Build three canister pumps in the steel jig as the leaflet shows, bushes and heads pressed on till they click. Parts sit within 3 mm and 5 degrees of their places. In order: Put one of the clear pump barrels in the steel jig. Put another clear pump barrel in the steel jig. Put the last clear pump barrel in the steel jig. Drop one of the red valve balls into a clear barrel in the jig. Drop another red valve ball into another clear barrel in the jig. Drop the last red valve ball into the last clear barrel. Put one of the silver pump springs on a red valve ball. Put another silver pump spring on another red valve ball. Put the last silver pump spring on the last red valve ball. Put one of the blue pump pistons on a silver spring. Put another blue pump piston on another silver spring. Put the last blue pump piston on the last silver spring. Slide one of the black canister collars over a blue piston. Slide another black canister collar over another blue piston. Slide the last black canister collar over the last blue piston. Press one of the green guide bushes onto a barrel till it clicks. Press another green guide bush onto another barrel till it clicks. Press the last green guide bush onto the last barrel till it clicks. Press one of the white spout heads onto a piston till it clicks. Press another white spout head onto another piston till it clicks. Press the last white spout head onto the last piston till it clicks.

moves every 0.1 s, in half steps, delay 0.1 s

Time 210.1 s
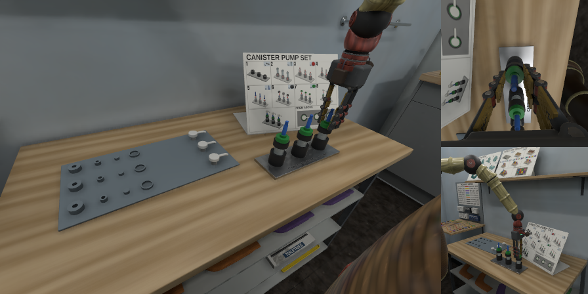C535 R590572394500600500549500413038e576420328

hold
R499496497
R499494497
R499480497
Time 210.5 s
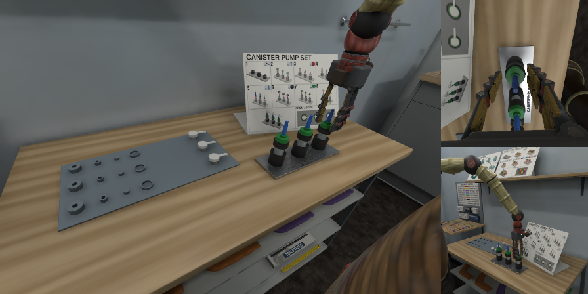C535 R590572394500600500549500413052e576420328

R497462497
R487432494
R471414485
R443416481
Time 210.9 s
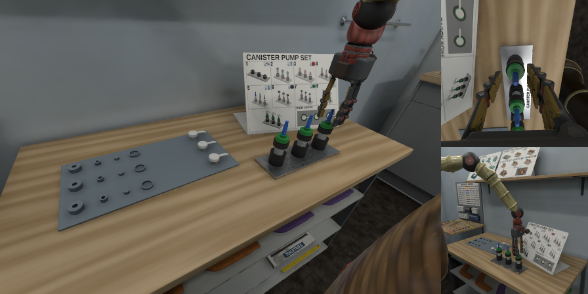C535 R588560394500600501549501413052e574411324

R414440471500498500494
R394472467
R388494466
R388504466
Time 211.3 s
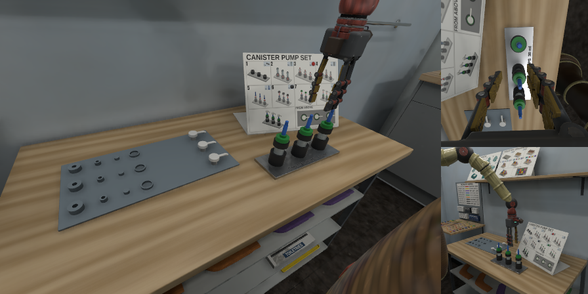C535 R571552388501600501550501413049e562402319

R389504465
R390502463
R388502462
R387504464499498502500
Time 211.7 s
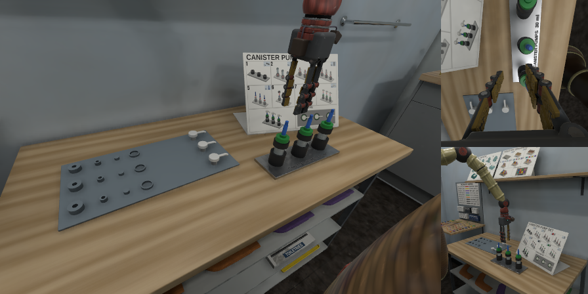C535 R547554381501600501550500413046e549400316

R387506464
R389504465
R391504465
R390508467
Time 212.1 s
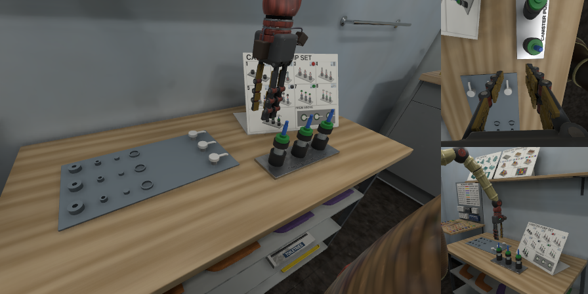C535 R521555373501600500550500414046e536400313

R394518467
R408544471
R427572477
R456592485
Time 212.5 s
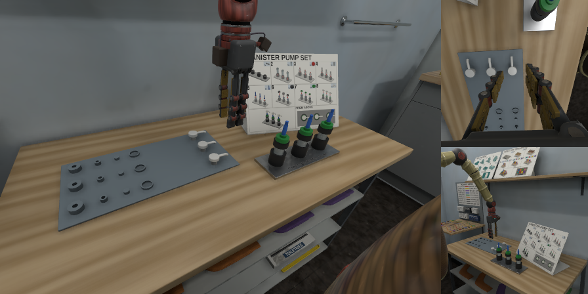C535 R503562367501600500550500414046e523407313

R480594496501498503500
R496576498
R503548499
R505520498
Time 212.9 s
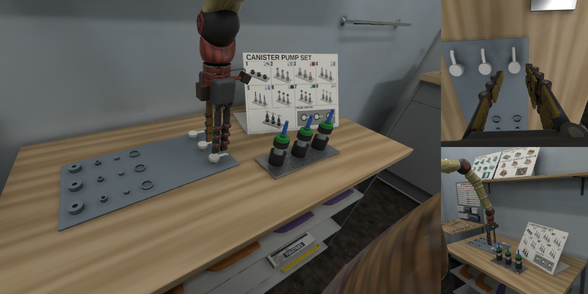C535 R498581366501600500551500414046e519419319

hold
hold
hold
R502498501
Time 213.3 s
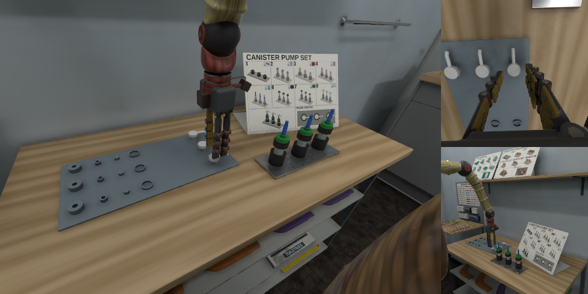C535 R498582365500600501551500414046e519419319

hold
R504496500
R506496501
hold
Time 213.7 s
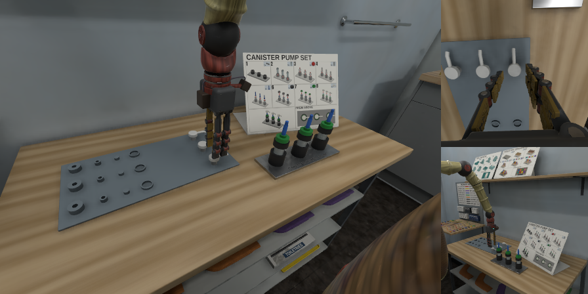C535 R499582366500600501551500414046e519420319

hold
hold
R501506498
R501514498
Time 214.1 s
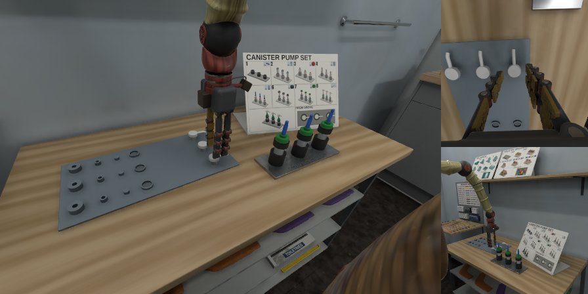C535 R499582366500600501551500414046e519420319

R503528499
R502534501
R503530499
R501520498
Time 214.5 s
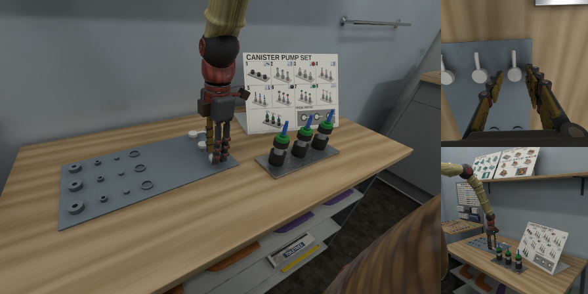C535 R499590366500600500551500414046e518426322

hold
R503500497
hold
R503496499499500502474
